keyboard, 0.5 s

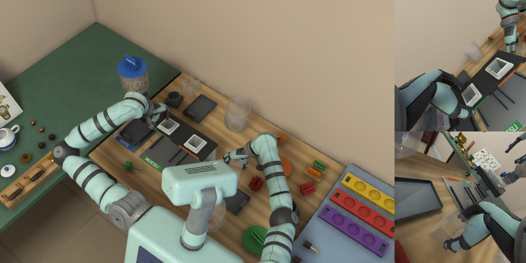R 143 1433 893, 0 100 0, -96 0 26, 54, tips 14 6 105, 17 72 106, 3 72 105. L -142 1234 961, 0 100 0, -63 0 -78, 47, tips 12 -10 105, 18 -69 106, 3 -69 105. Base. Camera 1478, -1 80 60, 100 1 0

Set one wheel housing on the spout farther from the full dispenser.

R> d1 r20 e1 x15
